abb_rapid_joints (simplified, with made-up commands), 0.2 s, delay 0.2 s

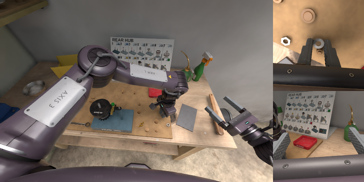R joints 38 107 -100 125 53 23 -109, 415 -334 214, 86 51 0, 51 -86 0, 110. L joints 95 -15 -117 69 -65 14 111, 443 -126 40, 0 0 -100, 91 42 0, 21. Torso joints 797. Base. Camera 131 1 623, 63 5 -78, 8 -100 0
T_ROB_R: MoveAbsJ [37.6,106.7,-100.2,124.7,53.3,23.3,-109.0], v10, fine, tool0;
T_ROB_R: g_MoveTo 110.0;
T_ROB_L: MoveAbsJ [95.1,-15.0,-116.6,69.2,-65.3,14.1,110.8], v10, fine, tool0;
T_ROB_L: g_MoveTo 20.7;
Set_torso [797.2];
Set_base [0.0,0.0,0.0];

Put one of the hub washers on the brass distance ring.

T_ROB_R: MoveAbsJ [37.6,106.7,-100.3,124.7,53.3,23.3,-109.1], v10, fine, tool0;
T_ROB_L: MoveAbsJ [104.5,-4.0,-109.7,84.4,-70.8,16.3,113.3], v400, fine, tool0;
T_ROB_L: g_MoveTo 14.8;
Set_base [-0.1,0.0,0.0];
